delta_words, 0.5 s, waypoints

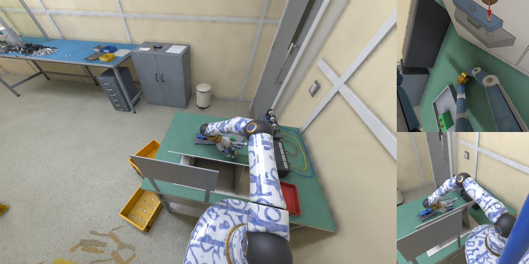R 230 742 480, 74 64 -18, -63 76 15, 91, tips 0 -119 121, 19 6 152, -21 7 152. Base. Head 11 49. Camera 766, 0 75 66, 100 0 0

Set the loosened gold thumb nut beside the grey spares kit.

R left 12 away 3 tipaway 0 close 15t500501501i494500498m506500498 B500500500 E496499
